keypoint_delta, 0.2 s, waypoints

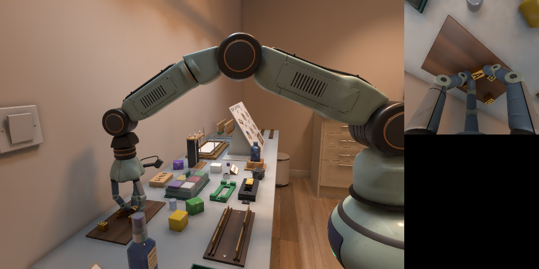R -219 333 612, 2 100 0, -17 0 -98, 17, tips 0 -9 146, 27 16 147, -8 4 147. Base. Camera 369, -1 20 98, 100 4 0

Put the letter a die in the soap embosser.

R521467505493500487495500515t500501502i497498500m502500500 B500500500
